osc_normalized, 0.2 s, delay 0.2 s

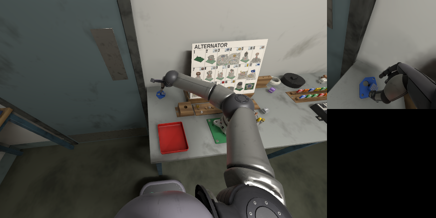R 663 -50 86, 6 29 -95, 98 -22 0, 24, tips 13 14 105, 13 65 106, 5 36 62, -9 33 55. Base. Head -6 54. Camera 124 -9 614, 58 -6 -81, -10 -100 0

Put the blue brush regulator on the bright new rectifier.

[0.003, 0.000, -0.009, 0.008, -0.004, 0.007, 0.40, 0.000, 0.000, 0.000, 0.000, 0.000, 0.000, 0.000, 0.000, 0.000, 0.000, 0.000, 0.000, 0.000, 0.000, 0.000, 0.000, 0.000]
